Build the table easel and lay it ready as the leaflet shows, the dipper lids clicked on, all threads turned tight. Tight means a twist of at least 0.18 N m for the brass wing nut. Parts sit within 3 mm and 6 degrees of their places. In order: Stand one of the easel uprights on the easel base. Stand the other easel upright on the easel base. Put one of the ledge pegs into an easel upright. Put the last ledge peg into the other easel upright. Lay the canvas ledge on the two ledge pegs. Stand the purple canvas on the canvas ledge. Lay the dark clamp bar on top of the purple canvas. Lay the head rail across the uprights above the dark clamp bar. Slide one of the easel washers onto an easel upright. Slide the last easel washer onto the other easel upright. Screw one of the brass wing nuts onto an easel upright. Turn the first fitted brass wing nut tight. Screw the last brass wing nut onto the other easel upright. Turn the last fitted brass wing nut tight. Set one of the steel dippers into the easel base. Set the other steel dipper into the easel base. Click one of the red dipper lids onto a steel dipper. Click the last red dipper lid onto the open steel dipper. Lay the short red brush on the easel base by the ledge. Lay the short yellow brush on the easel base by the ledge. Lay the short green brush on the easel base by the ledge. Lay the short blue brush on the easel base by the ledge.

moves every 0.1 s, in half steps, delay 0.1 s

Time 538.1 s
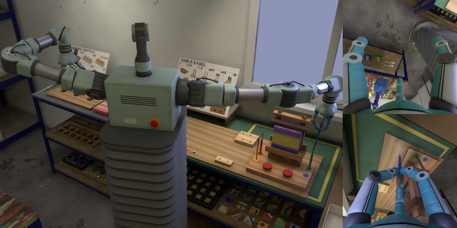C530 R675722588496600506430502429003t500490646i508504647m491505646e613658557 L368671643500600500596500528142t500582647i571459647m429459647e330622584

R471528364504536503500
R441538380504536503500
R419546403503534505500e472432379
R409550426503532505500
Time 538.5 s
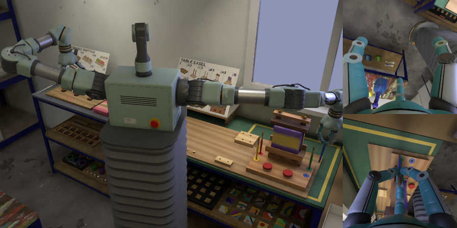C530 R669728568497600507417502444003t500490646i508504647m491505646e610648534 L368671643500600500596500528142t500582647i571459647m429459647e330622584

R417544449505524504500
R433536468504518503500
R456522480
R475510491501506502500
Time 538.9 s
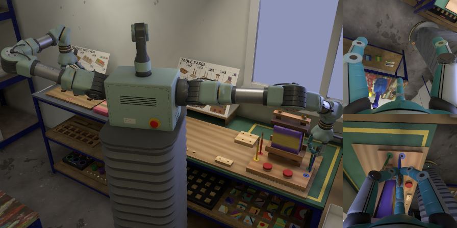C530 R657735562497599509411501454003t500490646i508504647m491505646e607643524 L367671643500600500596500528142t500582647i571459647m429459647e330622585

R490502494
hold
hold
Ri487491492
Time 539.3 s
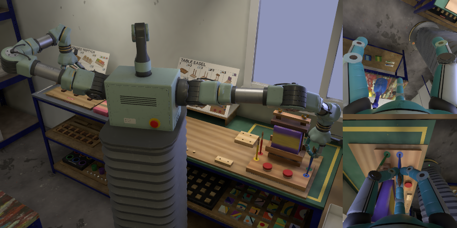C530 R656736561496599510411501455003t500490646i508504647m491505646e606642524 L368671643500600500596500528142t500582647i571459647m429459647e330622585

hold
hold
R497498499
R497502499
R497506499
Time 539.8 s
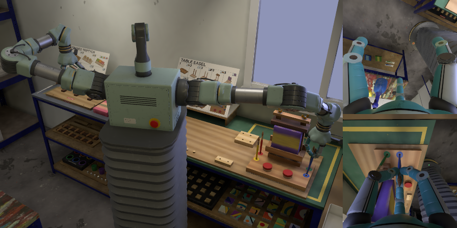C530 R656736561496599510411501455003t500490646i508504647m492505646e606642524 L368671643500600500596500528142t500582647i571459647m429459647e330622584

R499508498
R499508498
R499506498
R498506501
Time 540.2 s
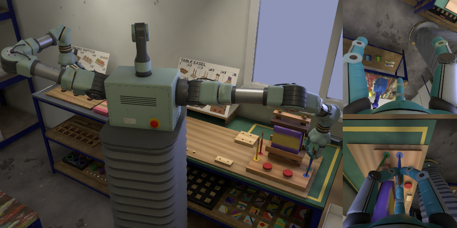C530 R656738561496599510411501455003t500490646i508504647m492505646e607643524 L368671643500600500596500528142t500582647i571459647m429459647e330622584

R498508501
R498508501
R497508499
R497506499
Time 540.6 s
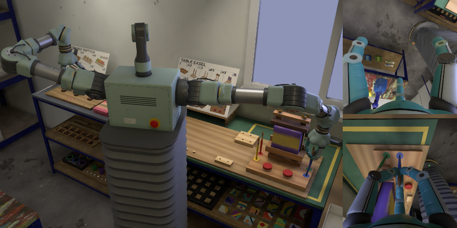C530 R656739561496599510411501455003t500490646i508504647m492505646e607644525 L368671643500600500596500528142t500582647i571459647m429459647e330622584

R497504499
hold
hold
hold
hold
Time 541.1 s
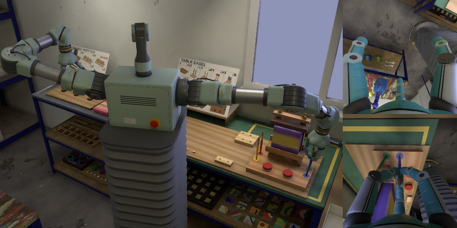C530 R656740562496599510411501455003t500490646i508504647m492505646e607644525 L368671643500600500596500528142t500582647i571459647m429459647e330622584

hold
hold
R497496499
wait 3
R496498500
R496498505
R493500508
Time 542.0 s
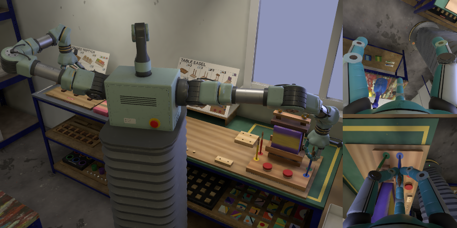C530 R656740562496599510411501455003t500490646i508504647m492505646e607644525 L368671643500600500596500528142t500582647i571459647m429459647e330622584

R491500514
R491504514i486493492m513492492
R492508511
R495512507
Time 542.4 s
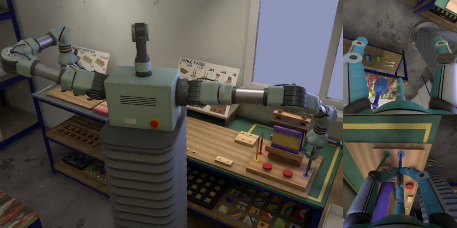C530 R655741564496599510411501455003t500490646i508504647m491505647e607644526 L368671643500600500596500528142t500582647i571459647m429459647e330622584

R496512502
R497510499
R499508498
hold
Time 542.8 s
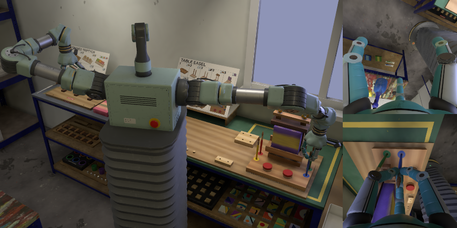C530 R655743565496599509411501455003t500490646i508504647m491505647e608645527 L368671643500600500596500528142t500582647i571459647m429459647e330622584

Rt500508496i490494494m510494493
Rt500503499i497498498m504498498
R497498499t500499500i501500500m499500500
Rt500498500i502501500m498501500
Rt500497500i502502500m497501500
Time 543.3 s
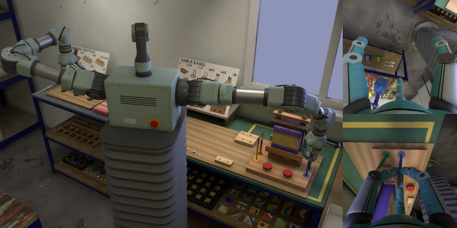C530 R655744565496599510411501455007t500488647i509505647m490505647e608646527 L368671643500600500596500528142t500582647i571459647m429459647e330622584

Rt500496500i503502500m497502500
Rt500493500i508504500m494504500
Ri507504500
hold
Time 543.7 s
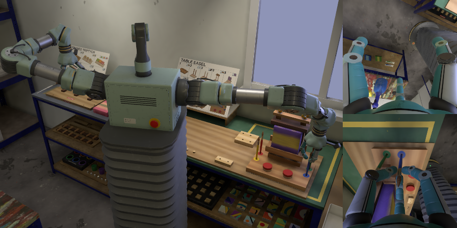C530 R655744565496599510411501455018t500482647i514508647m485508647e608646527 L368671643500600500596500528142t500582647i571459647m429459647e330622584

hold
hold
hold
R499490498
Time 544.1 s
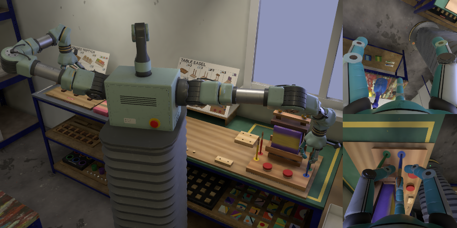C530 R655744565496599510411501455024t500480647i518510647m483510647e608646527 L368671643500600500596500528142t500582647i571459647m429459647e330622584

R499480498
R499466498
R499454498
R498446496
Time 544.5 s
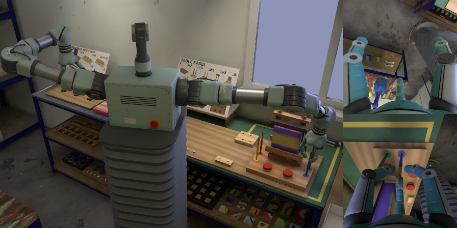C530 R655741565496599510411501455024t500480647i518510647m483510647e607644526 L368671643500600500596500528142t500582647i571459647m429459647e330622584

R498442496t500496500i503502500m497502500
R501446493t500488500i510506500m489506500
R504450486t500480500i517510500m483510500e492490481
R508456477t500476500i522512500m478513500e491488482
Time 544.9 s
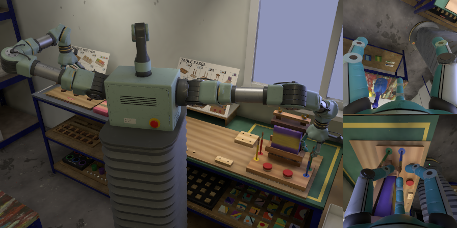C530 R655732564496599510411501455039t500472647i523514647m477513647e606640523 L368671643500600500596500528142t500582647i571459647m429459647e330622584

R514458467t500479500i520511500m481512500e491490482
R519456458
R522452452
R524448447
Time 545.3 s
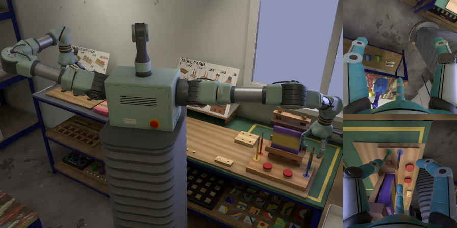C530 R657725559496599510411501455087t500448647i545526647m456526647e604638520 L368671643500600500596500528142t500582647i571459647m429459647e330622584

R525446444
R526446446
R526444446
R526446446
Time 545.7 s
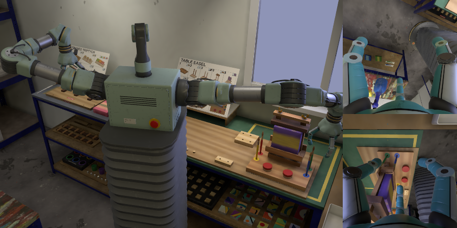C530 R662717550496599510411501455089t500447647i546526647m455527647e603635518 L368671643500600500596500528142t500582647i571459647m429459647e330622585

R524448447
R521452450
R518460457
R513468468
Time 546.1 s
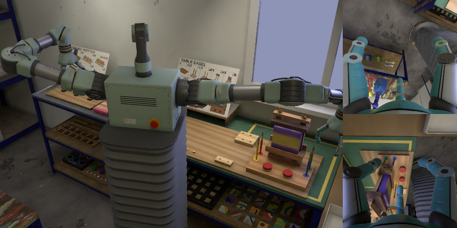C530 R666709542496599510411501455089t500447647i546526647m455527647e602633518 L368671643500600500596500528142t500582647i571459647m429459647e330622585

R508476477
R504486486
hold
R500496496
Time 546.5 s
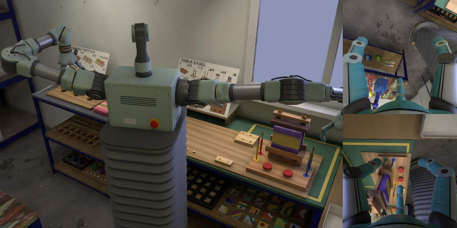C530 R667706539496599510411501455089t500447647i546526647m455527647e602633519 L368671643500600500596500528142t500582647i571459647m429459647e330622585

hold
hold
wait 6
R496498500t500508500i493496500m507496500
R493498499t500512500i490495500m510494500
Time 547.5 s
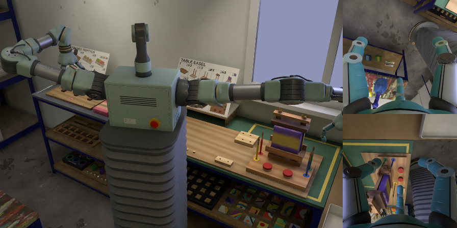C530 R668706539496599510411501455086t500449647i545525647m456526647e603633519 L368671643500600500596500528142t500582647i571459647m429459647e330622585

R490500498501498497500t500512500i490494500m510494500
R486502499503496496500t500512500i489494500m510494500
R476508501505494493500t500512500i489494500m511493500
R466512504506492490500t500508500i489494500m510494500
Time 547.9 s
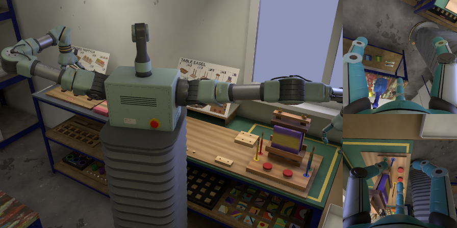C530 R666707539498599511412503453055t500466647i531518647m469518647e601632516 L368671643500600500596500528142t500582647i571459647m429459647e330622585

R450522508510488485500t500504499i494497498m505496498e458496429
R434534517515484481500t500503500i497498500m503498500
R416550526518480475500t500504499i496497499m504497499
R404564537523476470500t500507498i491495497m509495497
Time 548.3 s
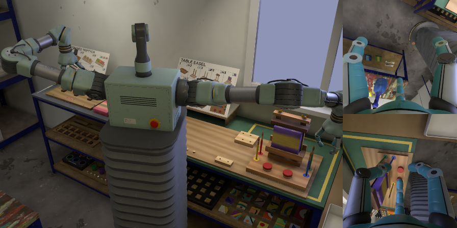C530 R657712541507598517417515447041t500472646i525514646m476514646e593631504 L368671643500600500596500528142t500582647i571459647m429459647e330622585

R397572550523474467500t500502499i498499499m502499499
R397578561525472466500t500498501i503502501m497502501e445536430
R401582573525472466500e462544450
R408582583526472468500e476556463
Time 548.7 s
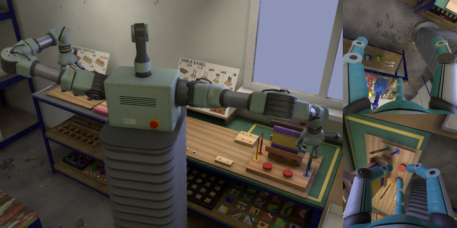C530 R642725551522593530430537438038t500472646i523514646m477513646e584636492 L367671643500600500596500528142t500582647i571459647m429459647e330622585

R414580590524472469500e490574476
R422576593525474471500e488604477 Le500498500
R434566589522476473500
R448556577519480476500
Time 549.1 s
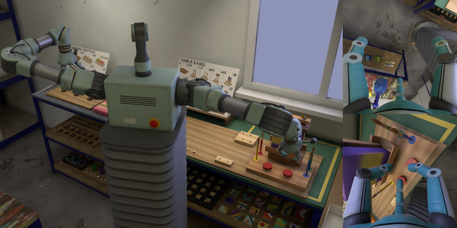C530 R629738566531583546448555435040t500472647i524514646m476514646e581651488 L367671643500600500596500528142t500582647i571459647m429459647e330622585

R462540561513484482500
R475528543509490486500
R486516525505494493500
hold
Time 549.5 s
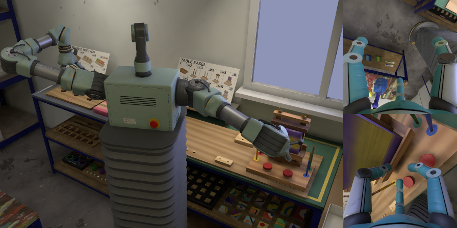C530 R624744575535577553458564436040t500472647i524514646m476514646e579665487 L367671643500600500596500528142t500582647i571459647m429459647e330622585

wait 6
R502498499
hold
hold
hold
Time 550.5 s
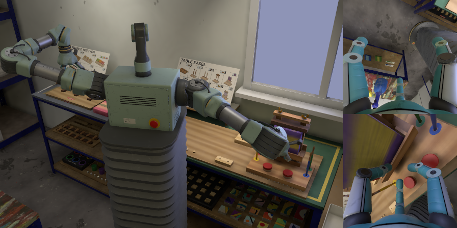C530 R624744575535577554458564436040t500472647i524514646m476514646e579666487 L367671643500600500596500528142t500582647i571459647m429459647e330622585

hold
R501500502
R502500504
R506500506
R506498508
R506498508
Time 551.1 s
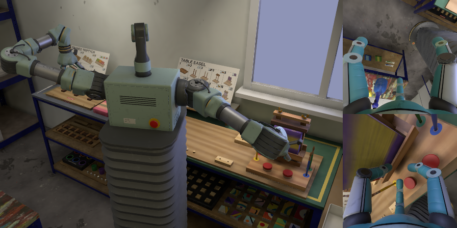C530 R625745576535577554458564436040t500472647i524514646m476514646e580666488 L367671643500600500596500528142t500582647i571459647m429459647e330622585

R505498509
R505498509
R505498509
R507498510
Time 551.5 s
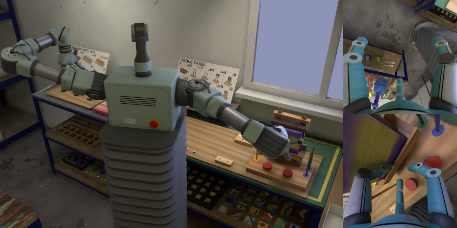C530 R626745577535577554458564436040t500472647i524514646m476514646e581667489 L367671643500600500596500528142t500582647i571459647m429459647e330622585

R507498510
R506498508
R505498509
hold
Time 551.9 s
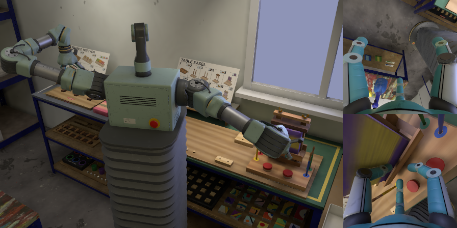C530 R627745579535577554458564436040t500473646i524514646m476514646e582667490 L367671643500600500596500528142t500582647i571459647m429459647e330622585

R502500504
hold
Rt500498501
hold
Rt500497501
